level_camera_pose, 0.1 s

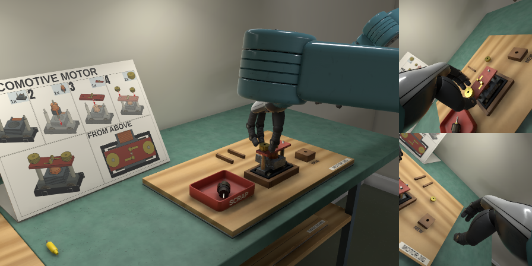R 356 302 1033, 0 100 0, -69 0 73, 42, tips 15 18 124, 24 76 126, 7 75 125. L 159 356 859, 1 100 -1, 49 -1 -87, 33, tips 16 -23 124, 24 -71 126, 6 -71 125. Base. Camera 472, 0 36 93, 100 -1 0
R589575508500600500431500573042t500500500i500500500m500500500 L540589465501600499549499413033t500500500i500500500m500500500 B500500500

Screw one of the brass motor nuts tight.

L540589465500600499585500447032m500501500
